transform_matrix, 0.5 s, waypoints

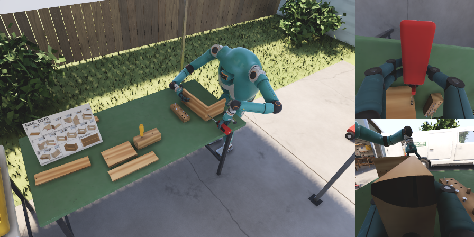R 499 -44 84, -6 100 -1, 100 6 -1, 11, tips 0 -16 144, 12 12 146, -12 13 146. L 469 341 71, 15 -18 -97, 99 7 14, 35, tips 0 26 145, 12 -26 146, -12 -26 146. Base. Camera 1545 1197 1359, -44 -58 -68, -83 56 5
right matrix: 0.006 0.998 -0.062 0.499 0.009 0.062 0.998 -0.044 1.000 -0.006 -0.008 0.084; gripper: 0.011; thumb: 0.000 -0.016 0.144; index: 0.012 0.012 0.146; middle: -0.012 0.013 0.146
left matrix: -0.045 0.987 0.154 0.469 0.982 0.072 -0.177 0.341 -0.186 0.143 -0.972 0.071; gripper: 0.035; thumb: 0.000 0.026 0.145; index: 0.012 -0.026 0.146; middle: -0.012 -0.026 0.146
base: 0.000 0.000 0.000

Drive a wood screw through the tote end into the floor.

right matrix: 0.005 0.998 -0.066 0.496 0.007 0.066 0.998 -0.034 1.000 -0.005 -0.007 0.084; gripper: 0.000; thumb: 0.000 0.022 0.120; index: 0.012 -0.019 0.128; middle: -0.012 -0.016 0.130
left matrix: -0.038 0.986 0.160 0.469 0.979 0.069 -0.194 0.331 -0.202 0.149 -0.968 0.072; gripper: 0.020; thumb: 0.000 -0.014 0.123; index: 0.012 0.007 0.133; middle: -0.012 0.007 0.133
